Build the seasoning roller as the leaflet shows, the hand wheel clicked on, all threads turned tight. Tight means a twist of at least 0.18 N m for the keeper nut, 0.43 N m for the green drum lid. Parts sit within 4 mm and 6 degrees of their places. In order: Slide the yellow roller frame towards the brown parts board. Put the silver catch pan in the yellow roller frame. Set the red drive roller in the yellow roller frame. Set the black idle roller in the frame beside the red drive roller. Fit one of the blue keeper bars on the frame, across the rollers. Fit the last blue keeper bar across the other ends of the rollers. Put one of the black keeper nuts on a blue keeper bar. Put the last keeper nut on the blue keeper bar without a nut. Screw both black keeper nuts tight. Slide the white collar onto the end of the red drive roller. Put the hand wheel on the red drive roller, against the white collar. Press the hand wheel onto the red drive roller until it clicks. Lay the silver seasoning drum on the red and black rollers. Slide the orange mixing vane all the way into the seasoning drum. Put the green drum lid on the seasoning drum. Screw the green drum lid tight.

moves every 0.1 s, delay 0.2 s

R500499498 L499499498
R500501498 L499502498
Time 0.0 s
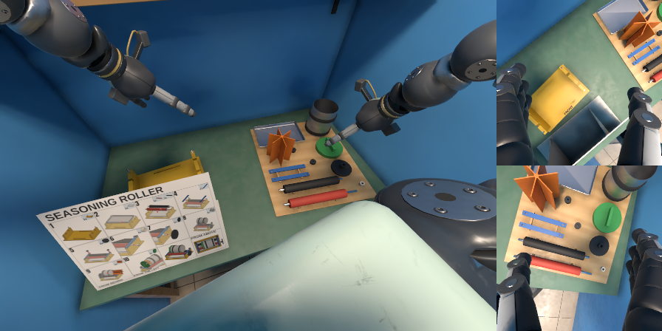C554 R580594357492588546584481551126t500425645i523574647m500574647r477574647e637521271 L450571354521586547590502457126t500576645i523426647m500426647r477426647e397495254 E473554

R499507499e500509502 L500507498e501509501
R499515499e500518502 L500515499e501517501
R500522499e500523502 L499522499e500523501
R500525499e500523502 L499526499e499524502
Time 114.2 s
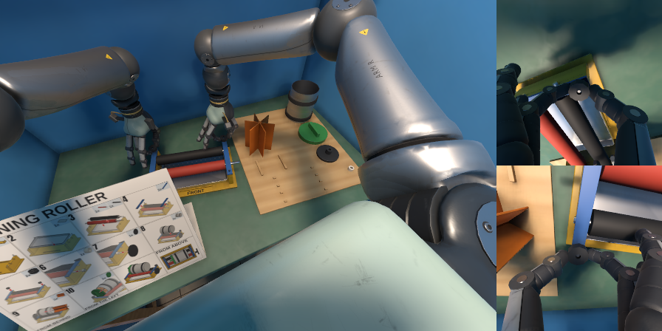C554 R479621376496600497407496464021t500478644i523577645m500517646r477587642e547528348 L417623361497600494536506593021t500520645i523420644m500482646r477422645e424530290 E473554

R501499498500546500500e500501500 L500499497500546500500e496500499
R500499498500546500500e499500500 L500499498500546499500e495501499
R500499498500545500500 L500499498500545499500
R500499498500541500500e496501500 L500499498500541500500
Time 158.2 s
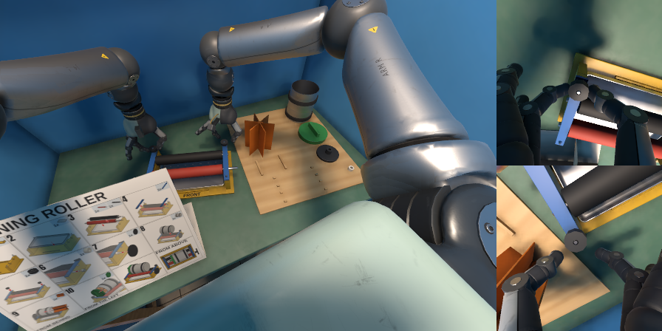C554 R482622376496600500404496528042t500470645i523603629m500529647r477596635e550527348 L417624362494600498594507533019t500519643i523423645m500482646r477422645e420529289 E473554

R498499490500479500500r500504497e493492497
R500499490500485500500e496497499
R500499493500492500500
hold
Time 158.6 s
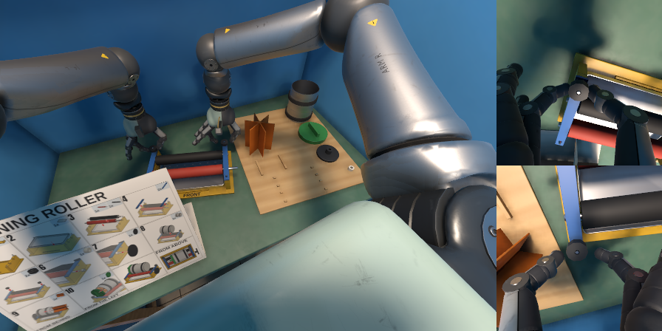C554 R480622372496600499401496488040t500470645i523603629m500528647r477600631e548524347 L417623362494600498594506533019t500519643i523423645m500482646r477422645e421529289 E473554

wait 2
Rt500502500m500497500
Rt500504500m500494500
Rt500504500
Rt500504500m500494500
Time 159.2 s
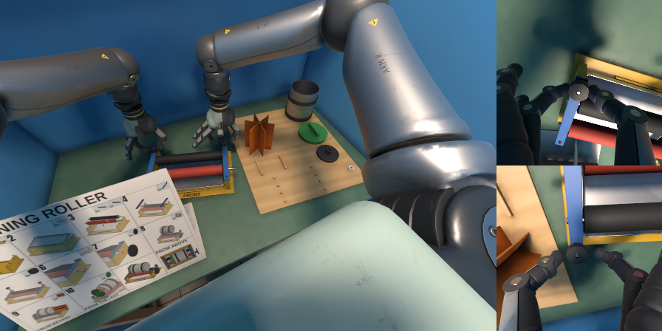C554 R480622371496600498401496484039t500471645i523603629m500527647r477603629e548523346 L417624362494600498594507533019t500519643i523423645m500482646r477422645e421529289 E473554

Rt500504501m500494500
Rt500504501m500494500
Rt500505500m500494500
Rt500501500m500494500
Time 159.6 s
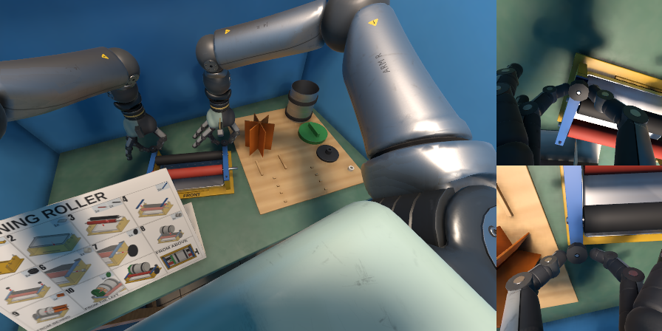C554 R480622371496600498401496484028t500475645i523603629m500520647r477603629e548524346 L417624362494600498594507533019t500519643i523423645m500482646r477422645e421529289 E473554

Rt500511496i500499501m500484493r500499501
Rt500527488i500496504m500463478r500495505
Rt500539477i500494505m500449458r500494505
Rt500540475i500493506m500448456r500494505
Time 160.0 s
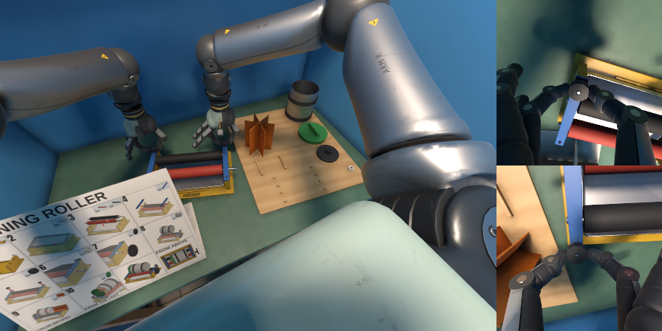C554 R480622371496600498401496484021t500477645i523602630m500516647r477602629e548523346 L417624362494600498594506533019t500519643i523423645m500482646r477422645e421529289 E473554

R500498499501502500500t500540475i500492506m500448455r500494505 L500499497500503500500
R500498499501509500500t500539476i500495504r500494505 L500499497500510500500
R501498498500515500500i500496503r500493505 L500499497501516500500
R501498498500517500500i500496502 L500499497501518500500
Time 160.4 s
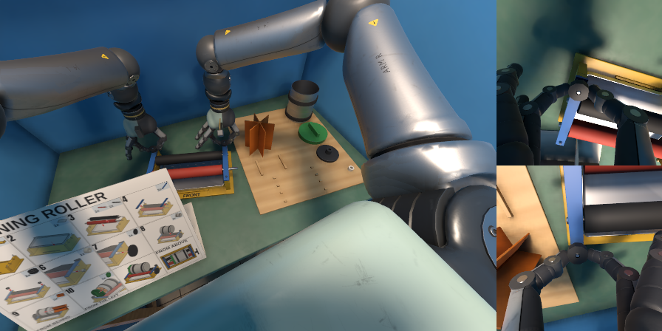C554 R480622371496600499401496487018t500479644i523593637m500516646r477595635e548524346 L417624362493600498595507530019t500519643i523423645m500482646r477422645e420529289 E473554

R500498499500515500500 L500499497500517500500
R500498499500509500500i500498501r500497502
Ri500495503r500496502
Ri500494503
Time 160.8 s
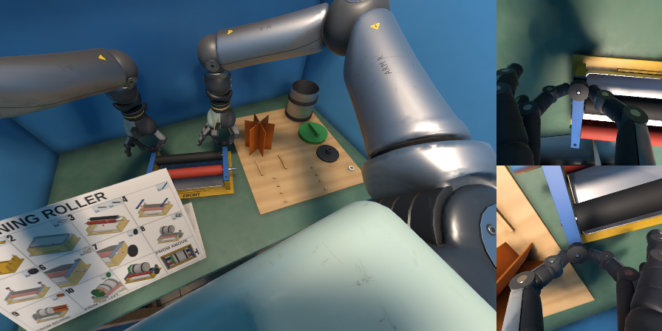C554 R480622371495600499400495508018t500479644i523588640m500516646r477589640e550525347 L417624362493600500599507508020t500519644i523423645m500482646r477422645e419526288 E473554

hold
Rt500536478m500450457r500496502
Ri500496502r500496502
L500499497500503499500
